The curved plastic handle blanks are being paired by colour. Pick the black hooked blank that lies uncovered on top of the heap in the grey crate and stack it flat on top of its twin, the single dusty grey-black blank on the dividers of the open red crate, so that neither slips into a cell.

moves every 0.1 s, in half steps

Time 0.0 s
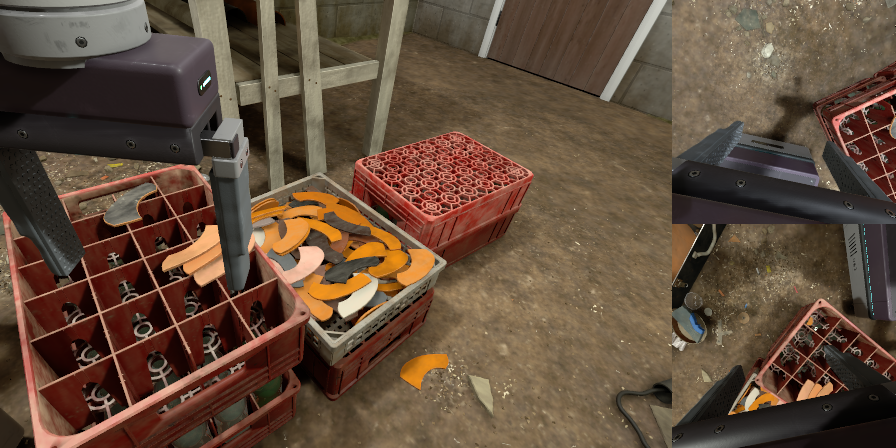C540 R473556296500600500400500504110e425448282 L352562360500600500600500496110e323457316

R498498499500500500460
R502500505504508500460
R505502515509518499460 L498498499
R509506523513528499471
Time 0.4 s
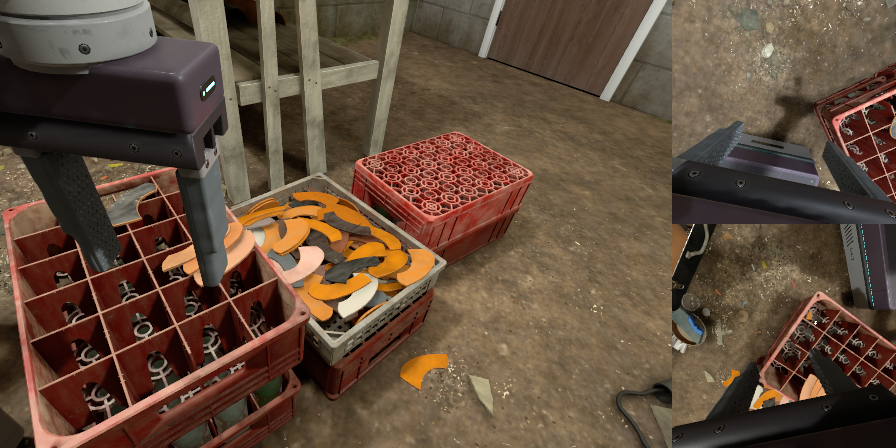C540 R474557299500600504401500512058e425449282 L352562360500600500600500496110e323458316

R511508528518534498500
R514508531520540499500
R517508534522544500500
R521510540524550499500
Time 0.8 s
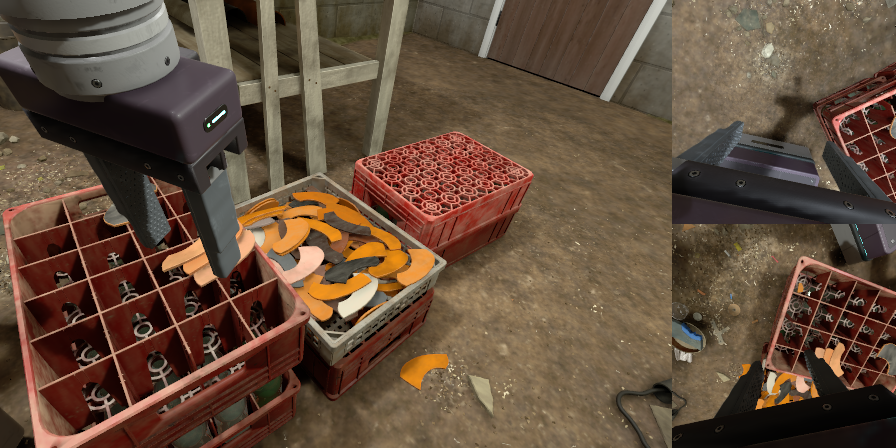C540 R477559305504598518409497541057e427450282 L352562360500600500600500496110e323457316

R523512545525556501500
R524514550525562503500
R525516552526564504500
R525516552525564503500
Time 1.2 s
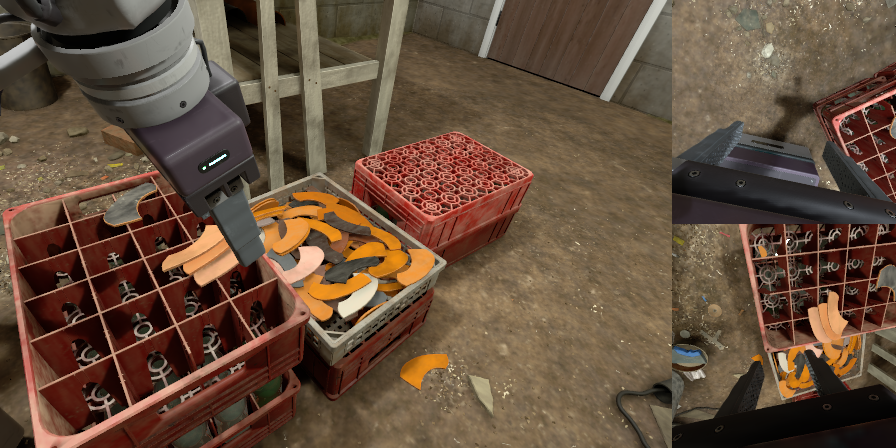C540 R483563316514594531436484575057e430452283 L352562360500600500600500496110e323457316

R528514551524564505500
R529514554523564507500
R531516553521566506500
R531516555519566505500
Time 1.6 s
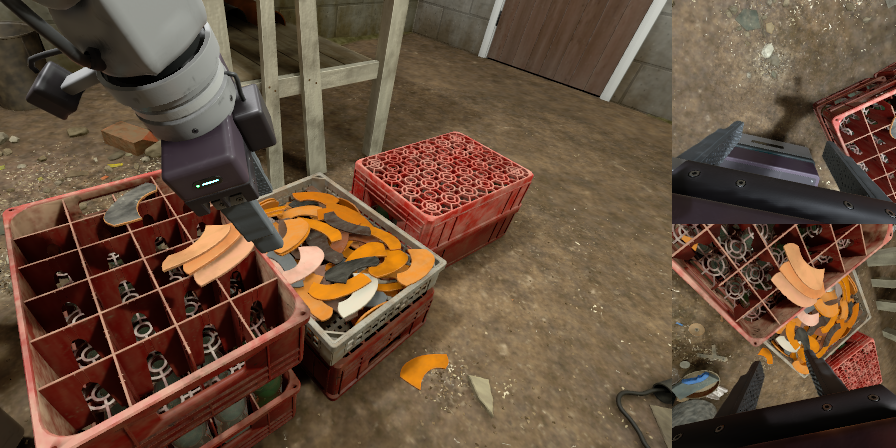C540 R489567327526590535479470593057e433456288 L352562360500600500600500496110e323457316

R531516555519566505500
R531516555521566508500
R531516555521566508500
R532514557519564505500
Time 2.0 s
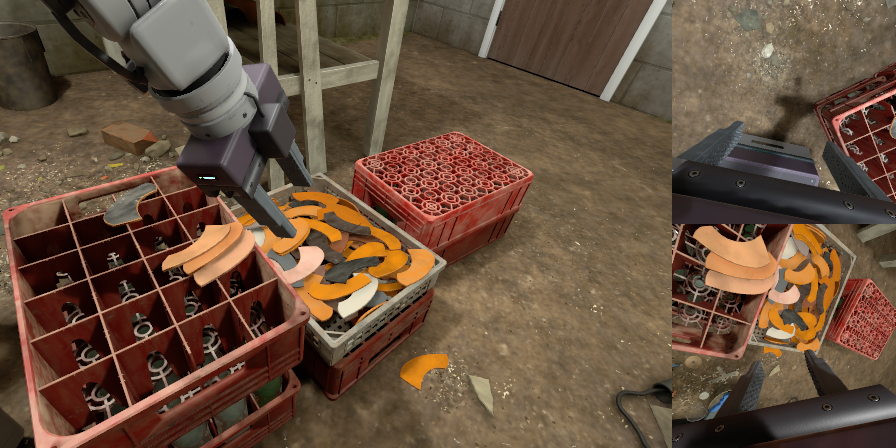C540 R496571338537587532525457587057e436461296 L352562360500600500600500496110e323457316

R532514555519564505500
R531512553522562504500
R530512550521560506500
R528512549521558506500
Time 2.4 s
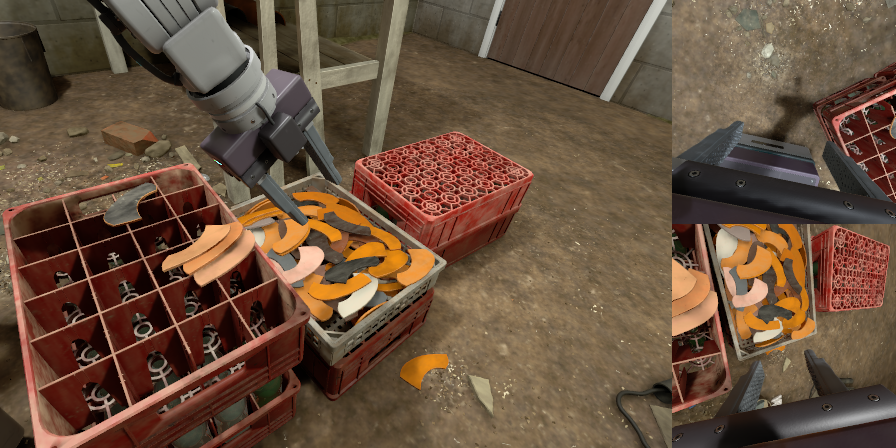C540 R502575348547585526561448560057e437468305 L352562360500600500600500496110e323457316

R528512549523560507500
R528512551525562507500
R528512551527562508500
R526512550529560509500
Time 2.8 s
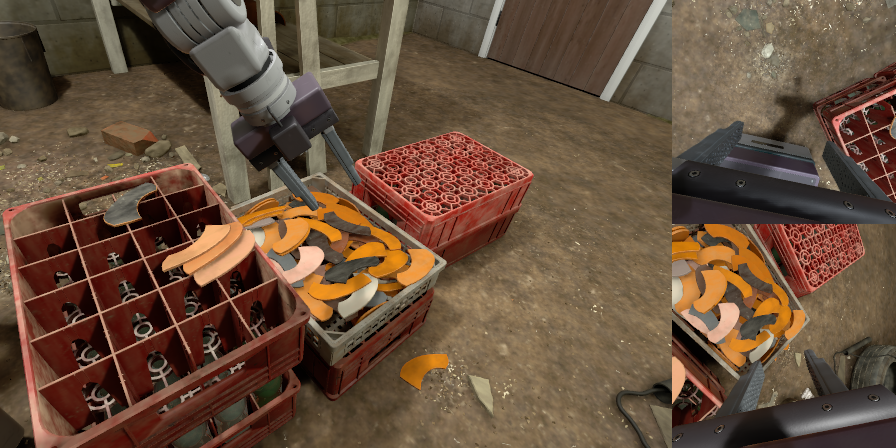C540 R507579357551584519581446522057e437477314 L352562360500600500600500496110e323457316

R525514548532558510500
R521514545532556510500
R521512540530550511500
R518508537528544511500
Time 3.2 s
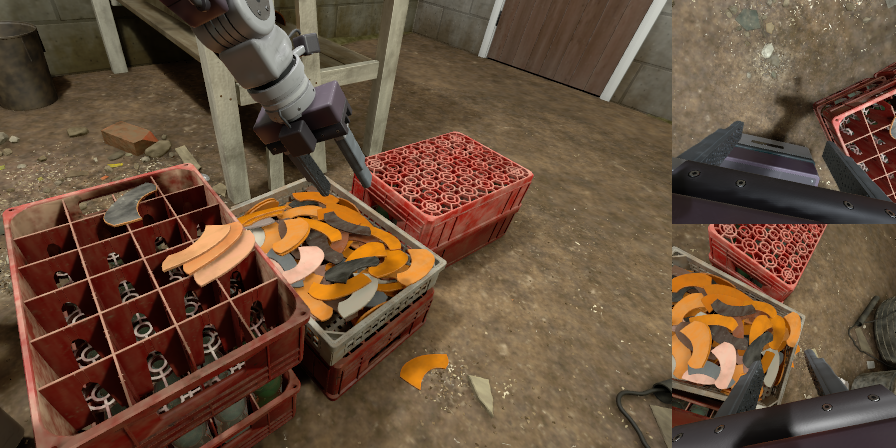C540 R512582366551584516585453476057e439488319 L352562360500600500600500496110e323457316

R516508532527538508500
R513506528525532507500
R510506523522528509500
R507504515517522506500
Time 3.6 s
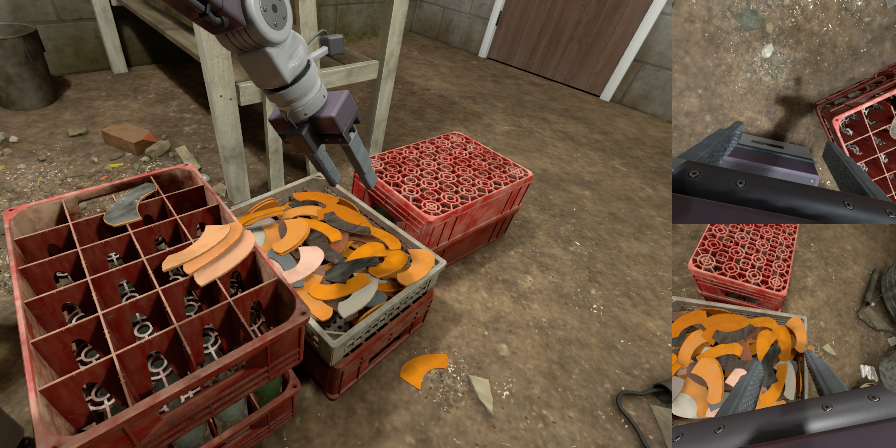C540 R515585372550585519577467445057e440497320 L352562360500600500600500496110e323457316

R503500508509510504500
hold
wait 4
R498496499
hold
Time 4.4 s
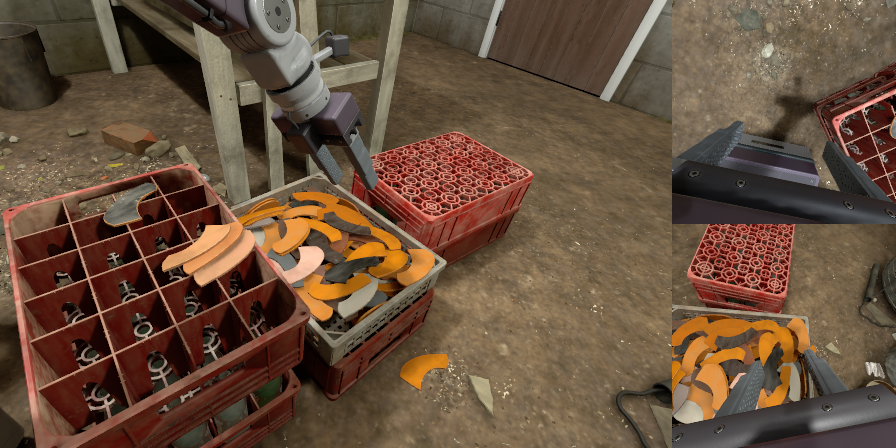C540 R516585373549585520576469443057e440498320 L352562360500600500600500496110e323457316

hold
R499496497
R499502497 L499504497
R501512498e500518500 L499516497e500516500
R500526500e500534500 L500528500e500532500
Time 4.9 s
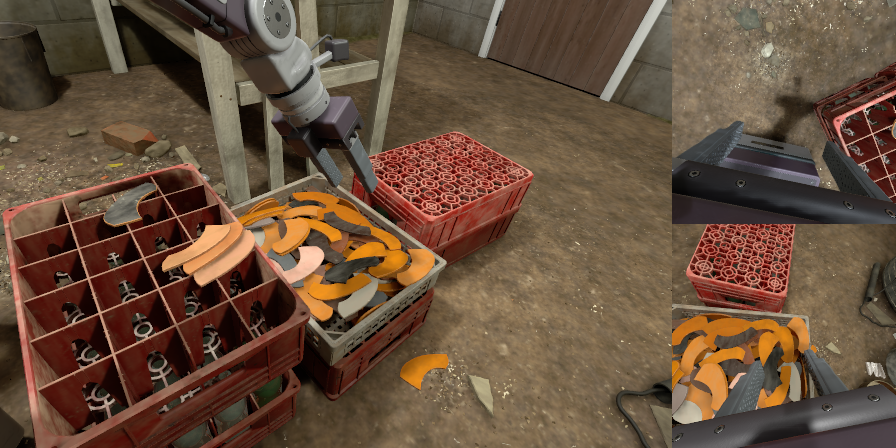C540 R516587373549585520576469443057e440500320 L352565359500600500600500496110e323459316

R498540499e499544502 L500540500e500542500
R498548499e499550502 L498548499e503546503
R498548499e499550502 L499550497e503546503
R500542500e500546500 L498544499e502544501
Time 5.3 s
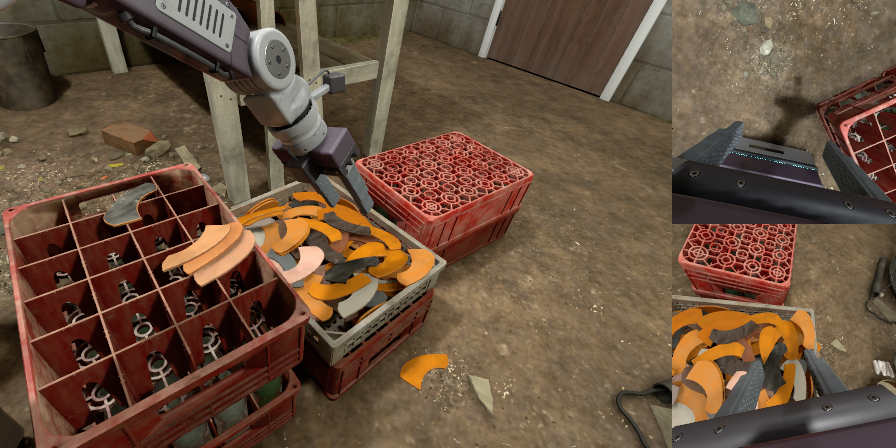C540 R516596373549585520576469443057e440509321 L352574359500600500600500496110e323468317

R500536500e500542500 L500538500e500542500
R499538497e500542500 L500538500e500542500
R498538499e500542500 L500540500e500542500
R500538500e500544500 L498540499e500542500
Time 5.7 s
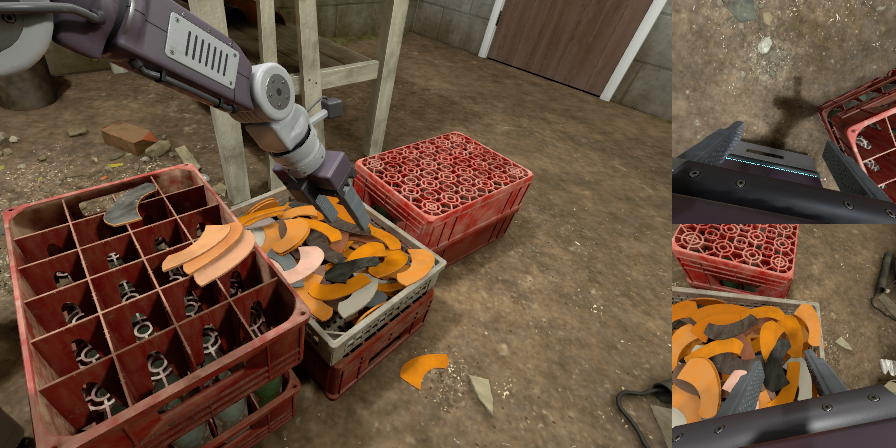C540 R516606373549585520576469443057e440518321 L352584360500600500600500496110e323477317

R500538500e500544500 L498540499e500542500
R499540497e500544500 L498540499e500542500
R498538499e500542500 L501540498e500542500
R500536500e500542500 L501538498e500542500
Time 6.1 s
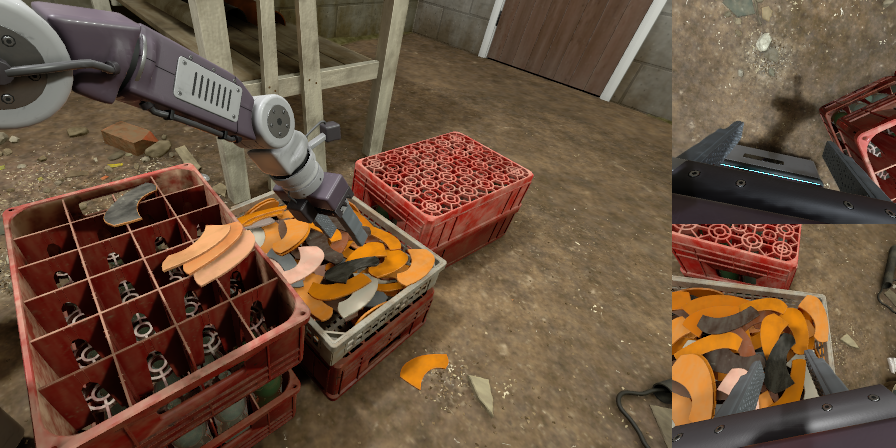C540 R516615373549585520576469443057e440527321 L352593359500600500600500496110e323486317

R500536500e500544500 L500540500e500542500
R498534499e500540500 L498536499e498540499
R498526499e498532499 L498526499e498536495
L500512500e497522497
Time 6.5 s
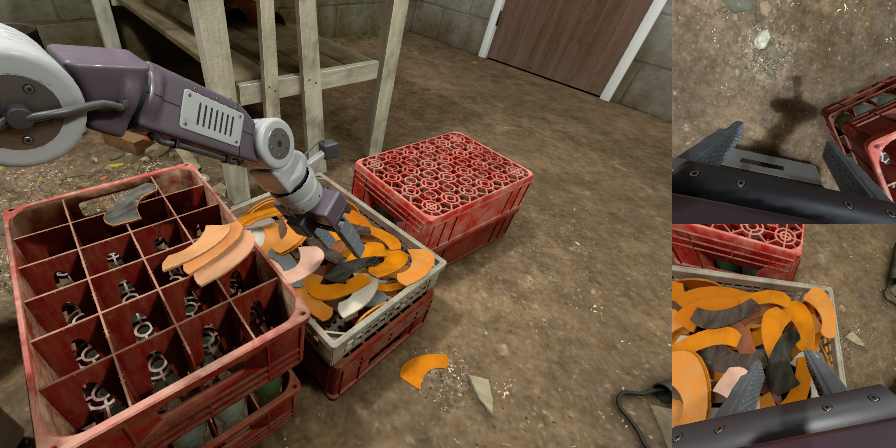C540 R516622373549585520576469443057e440535320 L352600360500600500600500496110e323494316

hold
hold
hold
hold
hold
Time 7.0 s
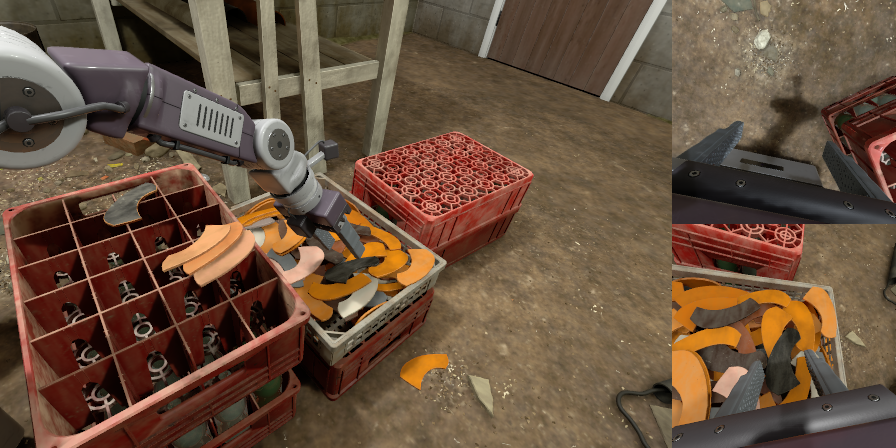C540 R516622373549585520576469443057e440536320 L352600360500600500600500496110e323495316

R502524494499502502500
R504548491499502504500
R504552491499502504500
R501536496
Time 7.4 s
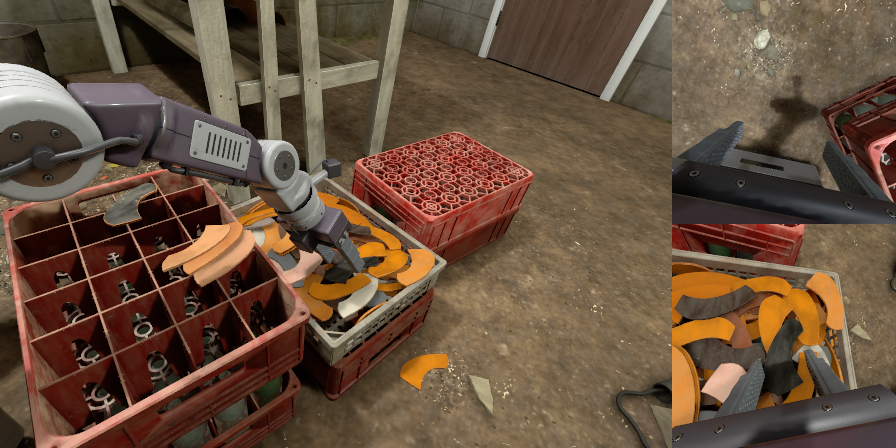C540 R516630372548586518576470442057e441543320 L352600360500600500600500496110e323495316

R495520502
R488510508
R493508506
R500510500
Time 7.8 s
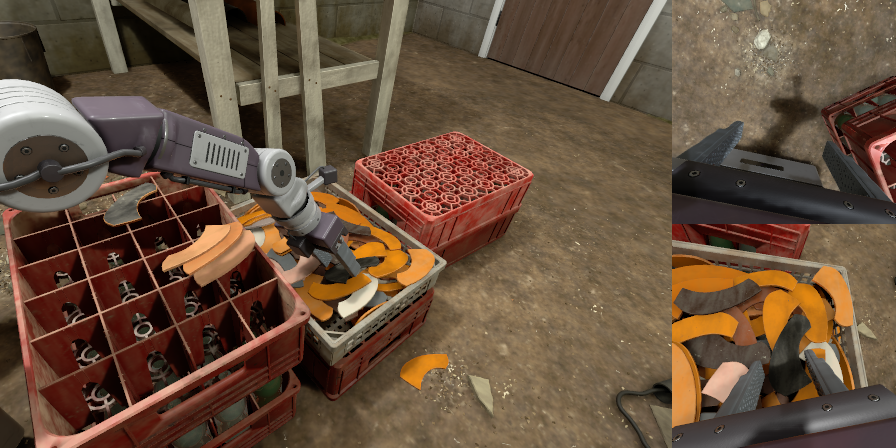C540 R515634373548586518576470442057e441547321 L352600360500600500600500496110e323495316

R505508498
R503506499
R503502499
hold
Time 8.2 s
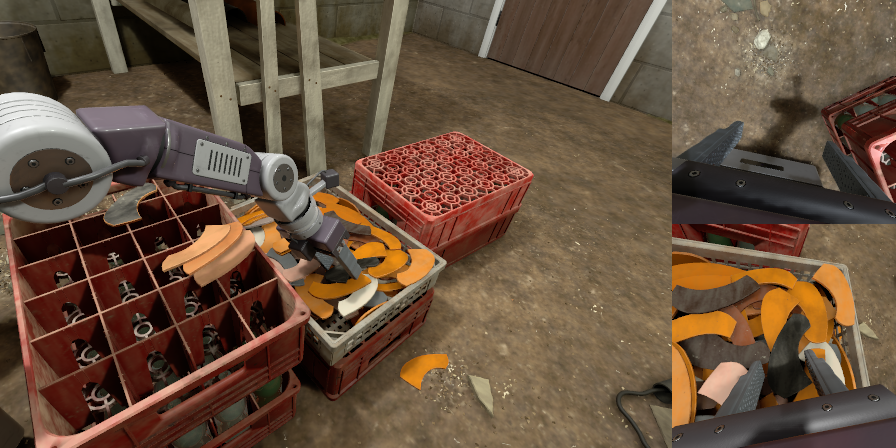C540 R516635373548586518576470442057e441549321 L352600360500600500600500496110e323495316

hold
R498498499500500500497
R498498499500500500497
R500498500500500500497
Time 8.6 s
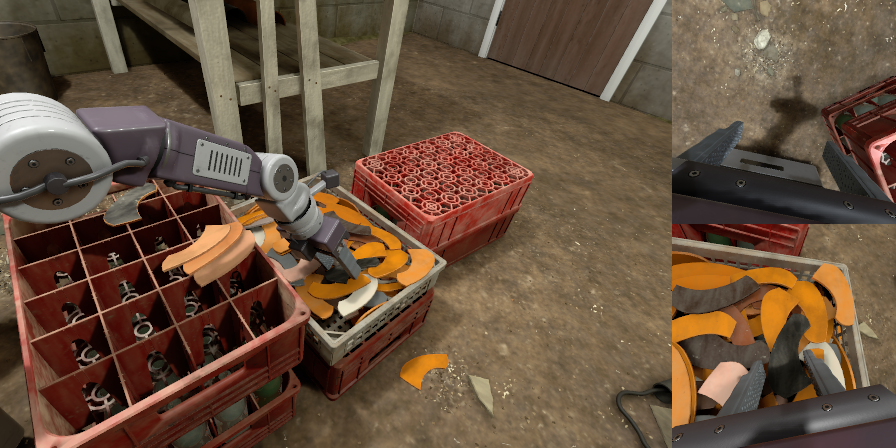C540 R516635373547586518576470442054e441549321 L352600360500600500600500496110e323495316

R500498500500500500497
hold
R498500499500500500497
hold
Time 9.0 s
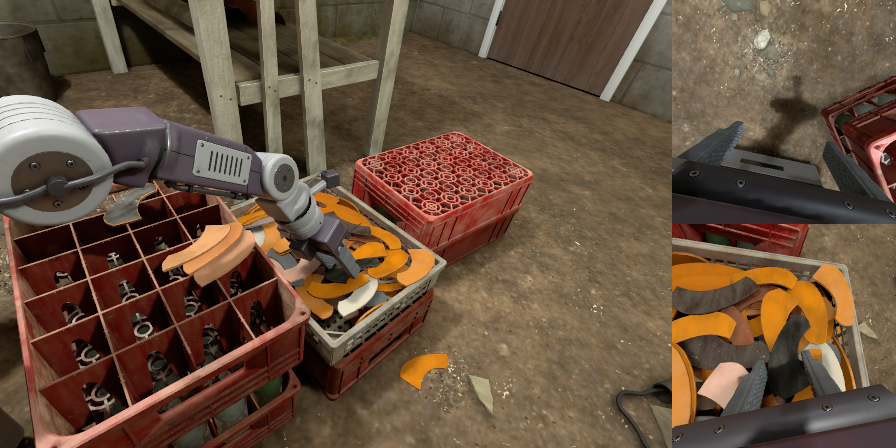C540 R516635373548586518576470442049e441550321 L352600360500600500600500496110e323495316

R498498499502500501497
hold
R499498497500500500497
R501498498500500500497
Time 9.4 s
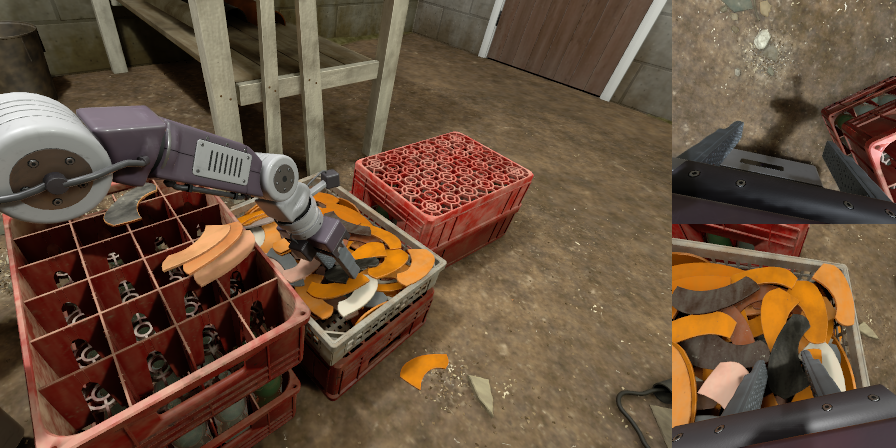C540 R516635373547586519576471442048e441549321 L352600360500600500600500496110e323495316

R500498500500500500497
R500498500500500500497
R498500499500500500497
R498500499500500500497
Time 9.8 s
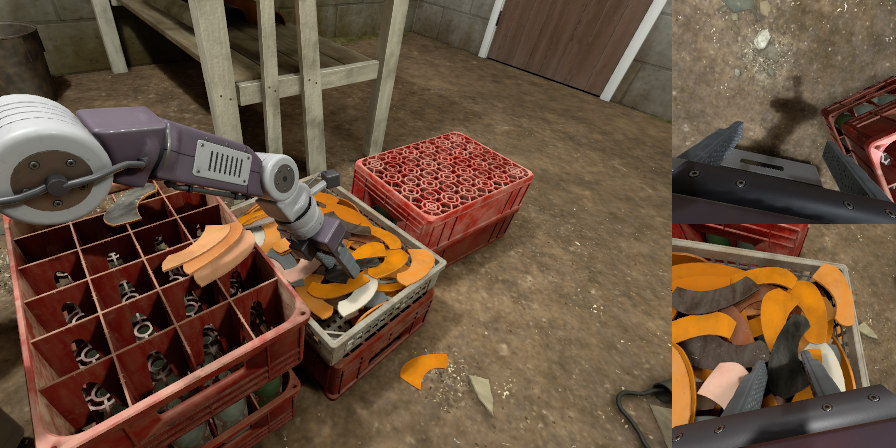C540 R516635373547586518576471442048e441550321 L352600360500600500600500496110e323495316

R498498499500500500497
hold
R498490499
R500472500
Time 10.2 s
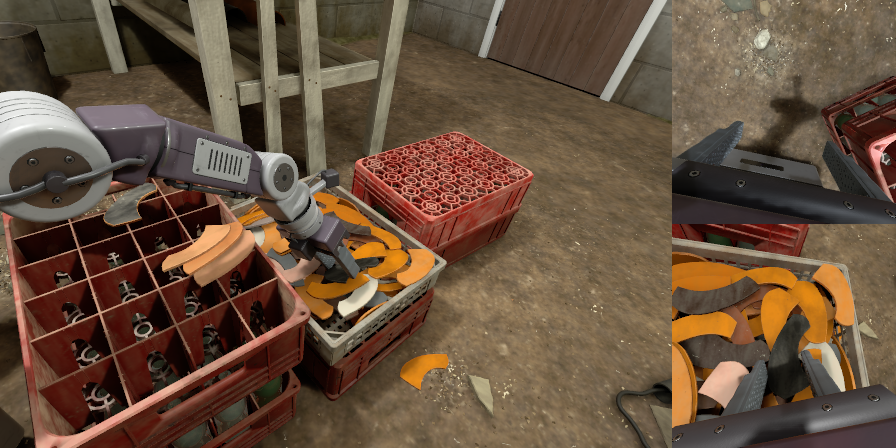C540 R516635373547586518576470442048e441549321 L352600360500600500600500496110e323495316

R502450501501498496497
R501434498499496491497
R501420498501494487497
R502406501501492485497
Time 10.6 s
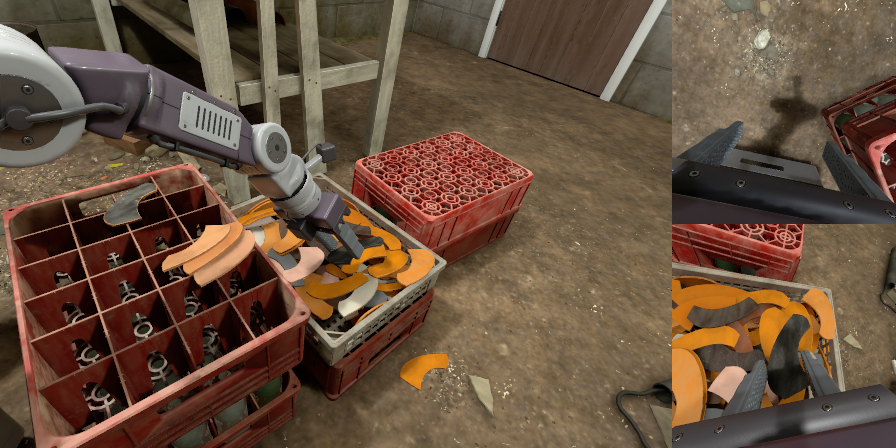C540 R516620373553583521576466445048e440535320 L352600360500600500600500496110e323495316

R499394502504490484497
R497388503506488483497
R485390501508486484497
R464396499507482488500
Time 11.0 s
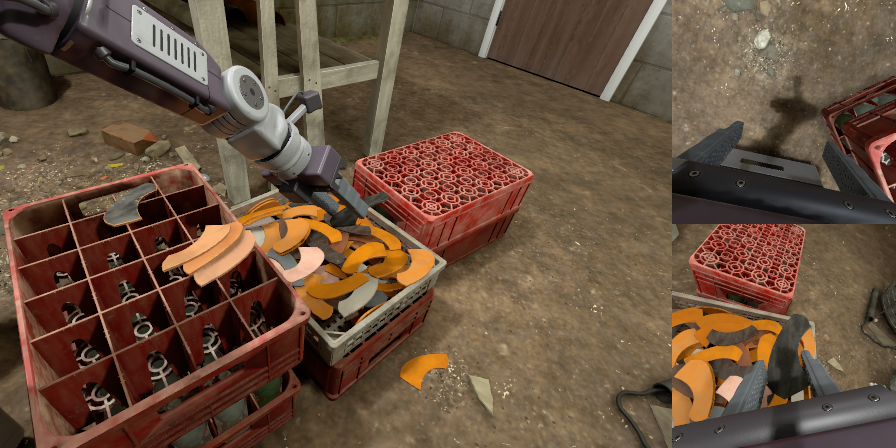C540 R514597373560575530576459450048e435515316 L352600360500600500600500496110e323495316

R439412498507478494500
R416434496505476498497
R400462494501474503497
R389484494499472508500
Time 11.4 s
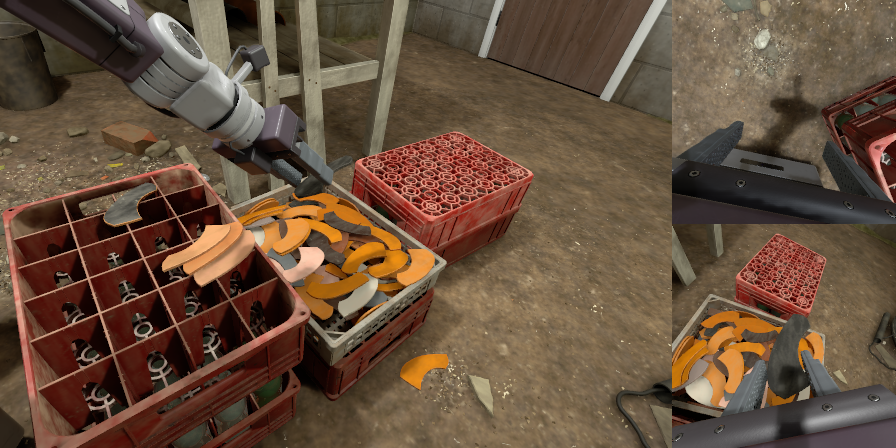C540 R497585373554573542584459464048e425498309 L352600360500600500600500496110e323495316

R383500492500472511497
R380508490499472513497
R377512491501470515500
R377512491500470517500
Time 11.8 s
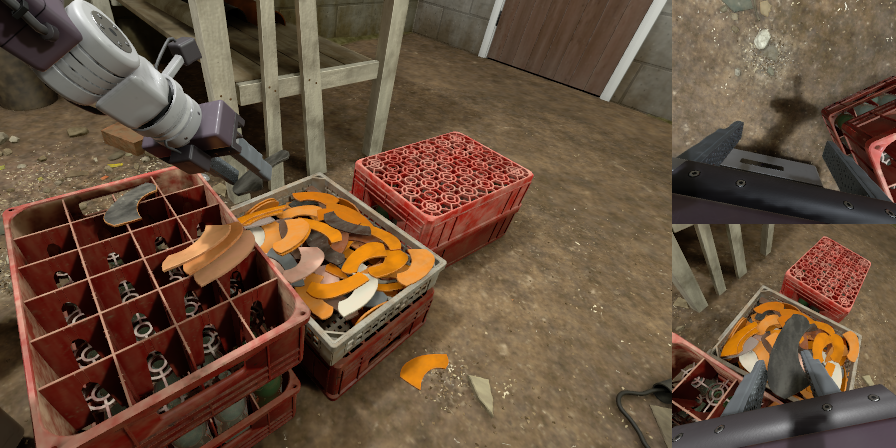C540 R472585372538577552593467482048e417489303 L352600360500600500600500496110e323495316

R388512491500472517500
R407512492498476516500
R438510494498482512500
R471504497
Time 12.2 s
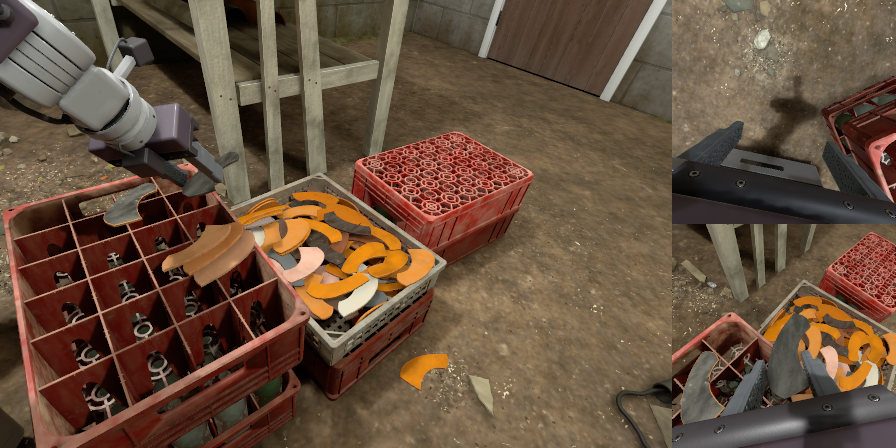C540 R456587371522580556597475496048e412485300 L352600360500600500600500496110e323495316

hold
hold
hold
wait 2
R500498500500500500497
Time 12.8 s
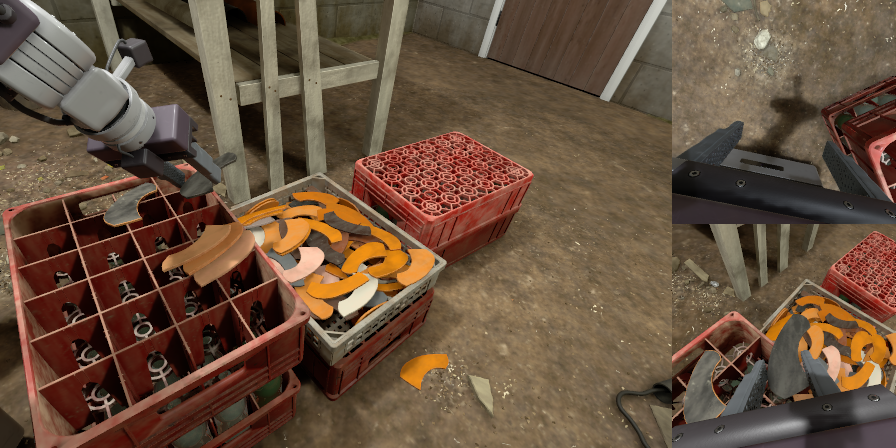C540 R456587371522580556597476497048e412485300 L352600360500600500600500496110e323495316

R500498500500500500497
R500498500500500500497
R500498500500500500497
R500498500500500500497
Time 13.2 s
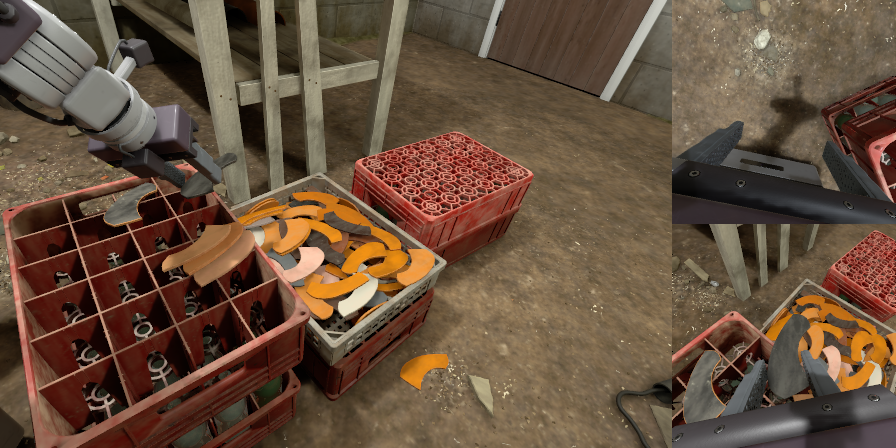C540 R456587371522580555597476497048e413486300 L352600360500600500600500496110e323495316

R500496500501500498497
R500496500501500498497
hold
R498498499500500500497
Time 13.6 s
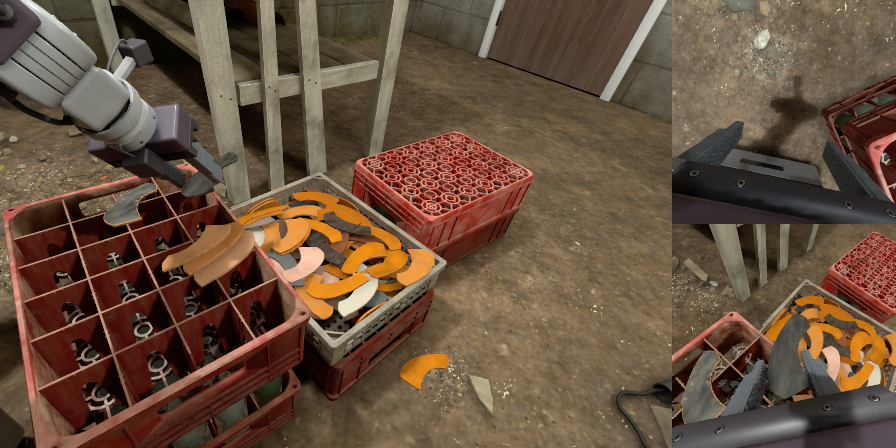C540 R456587371522580556597475497048e413485300 L352600360500600500600500496110e323495316

R498498499500500500497
R498498499500500500497
R500496500502500501497
R484498498501496503497
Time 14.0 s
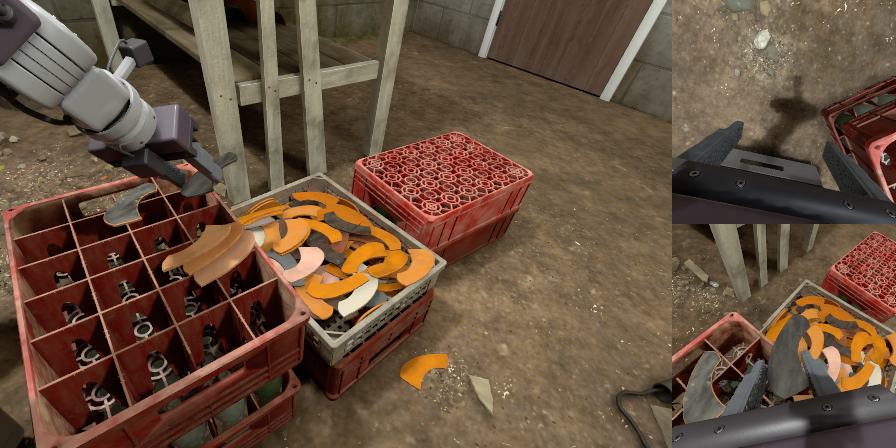C540 R456587371522580556597476497048e413486300 L352600360500600500600500496110e323495316

R453500493500488506500
R426502491498480512497
R409504491494476515497
R407512490494474517500
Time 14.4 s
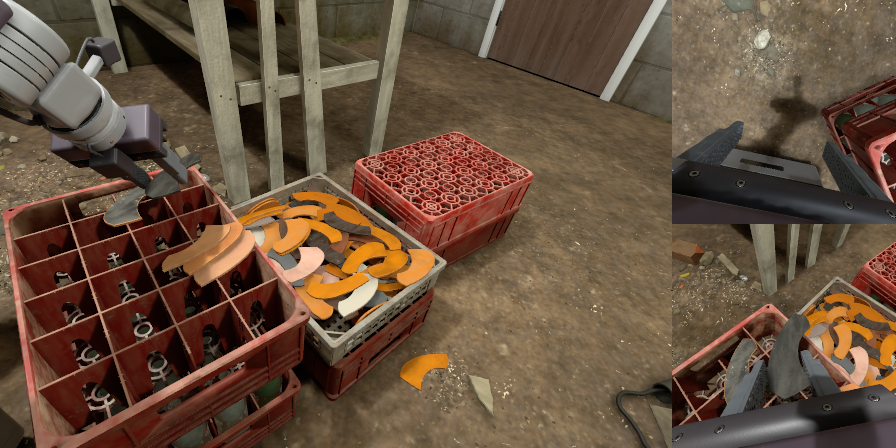C540 R440588370507583556598484511048e410484299 L352600360500600500600500496110e323495316

R414518489492476516500
R431522491492480514500
R447524493493484512500
R464526493492488510500
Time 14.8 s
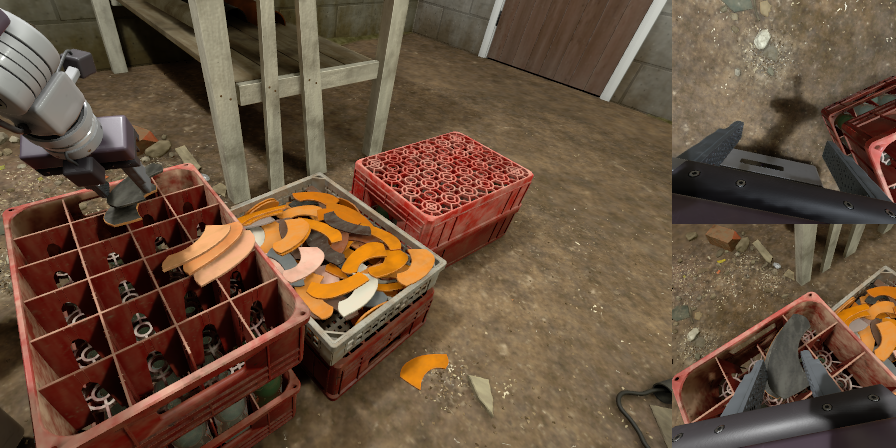C540 R427593368492585551597495525048e409485301 L352600360500600500600500496110e323495316

R479524494492492510500
R488522498495496507500
R494518498
R496514499
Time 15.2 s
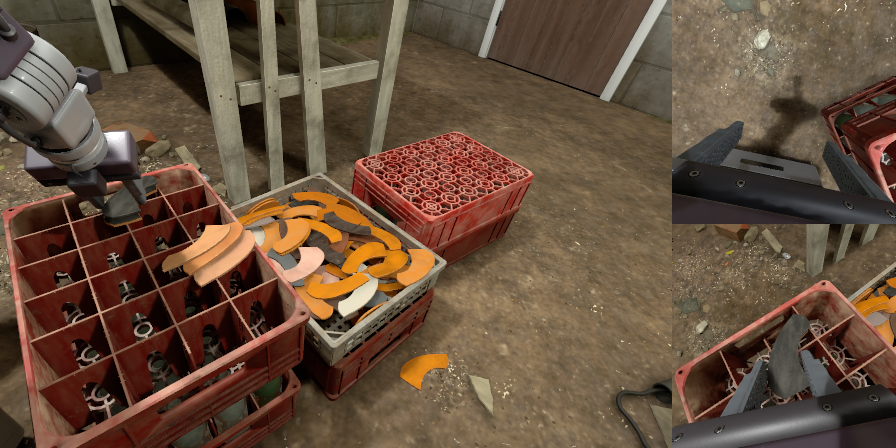C540 R424598368487587548596499528048e412487304 L352600360500600500600500496110e323495316

R496510499
R498506499
hold
hold
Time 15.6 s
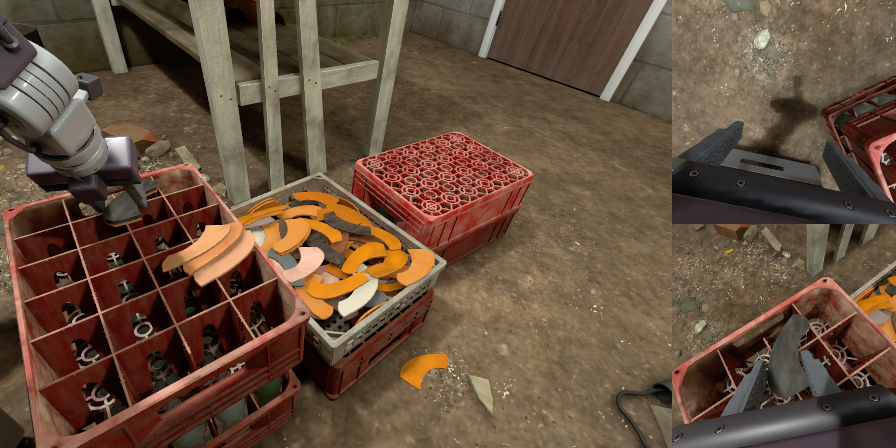C540 R424600368487587548596499528048e412488305 L352600360500600500600500496110e323495316

R498498499500498500500
hold
hold
R500498500500500500516
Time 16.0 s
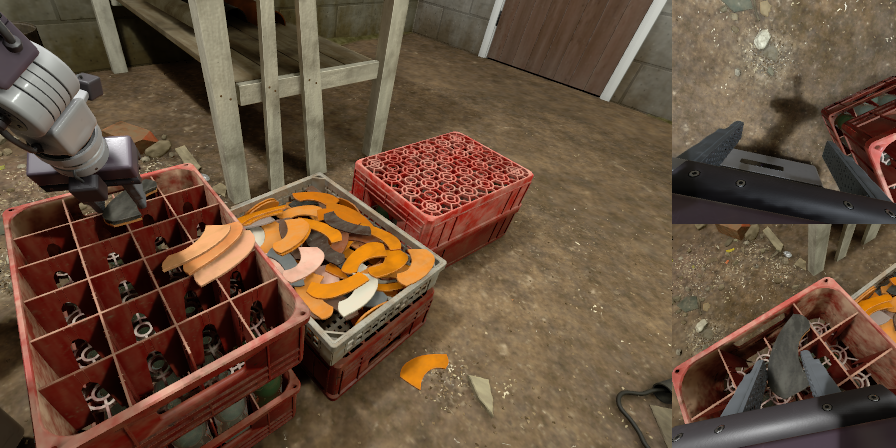C540 R424600368486587548596499528048e412488305 L352600360500600500600500496110e323495316

hold
hold
hold
R501494498
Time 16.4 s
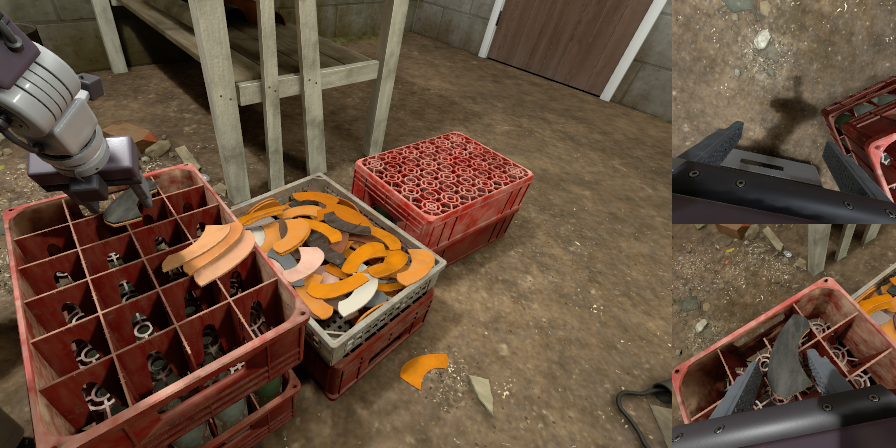C540 R424600368486587548596499528064e412488306 L352600360500600500600500496110e323495316

R501480498501500498500
R498464499503500497500
R497448497507502494500
R497440492511502494500
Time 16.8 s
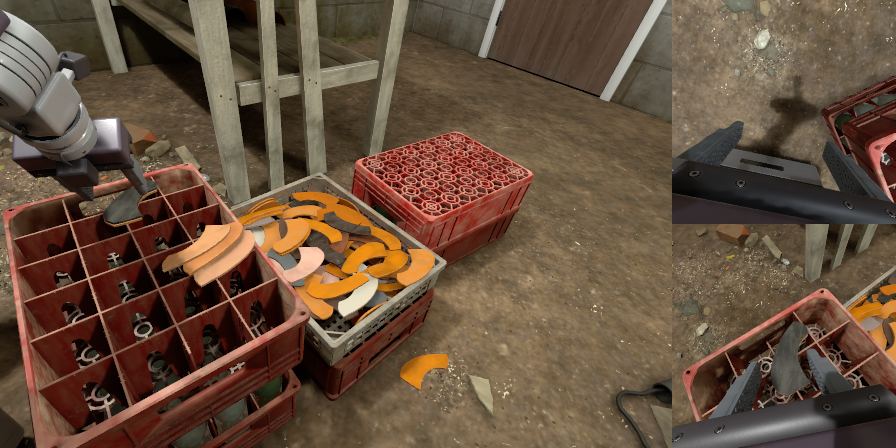C540 R424591368489585551596495527064e409485301 L352600360500600500600500496110e323495316

R496434488512500492500
R495434485512500492500
R495440485511502494500
R496452488508502495500
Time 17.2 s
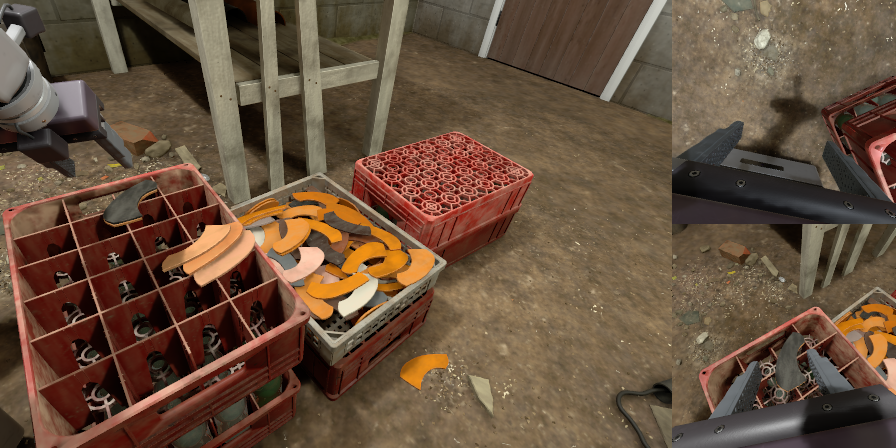C540 R423579365494581558596488526064e401479290 L352600360500600500600500496110e323495316

R497472492
hold
hold
hold
hold
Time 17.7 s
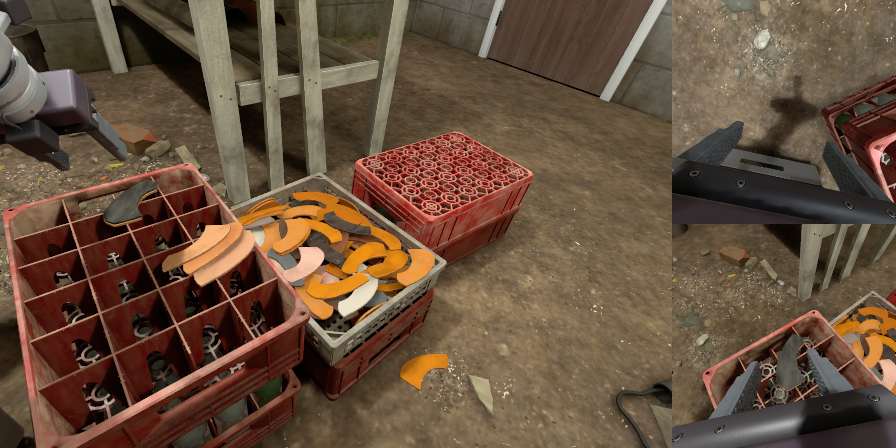C540 R423577364495581559596487526064e399477287 L352600360500600500600500496110e323495316

hold
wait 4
R500498500503500499500
hold
R498498499500500500500
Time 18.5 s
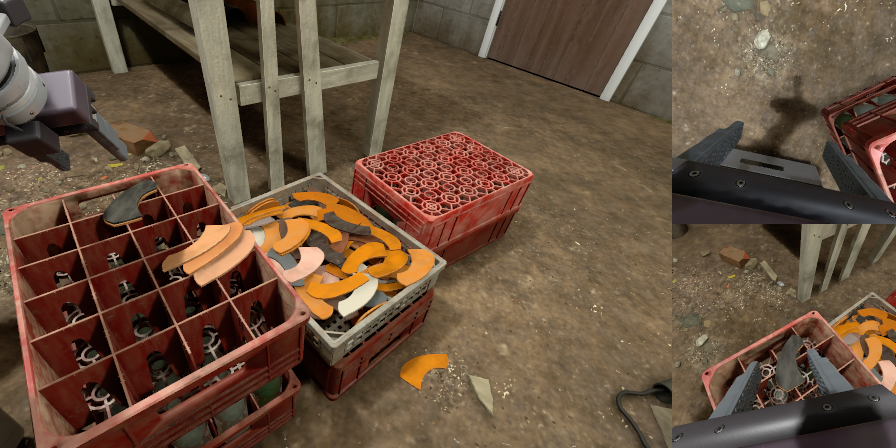C540 R423577364495580559596486526064e399477287 L352600360500600500600500496110e323495316

hold
hold
hold
hold
